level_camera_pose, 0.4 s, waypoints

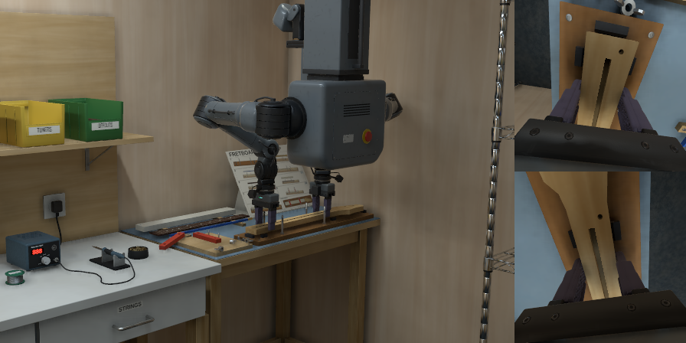R 263 638 2908, 0 100 0, 70 0 -71, 45. L 37 638 2683, 0 100 0, -70 0 71, 54. Base. Camera 1588, 0 16 99, 100 -1 0
R566659977500600500570500429045 L509660921500600500430500571054 B500500500

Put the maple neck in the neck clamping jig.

R566661977500600500570500429035 L509661921500600500430500571044
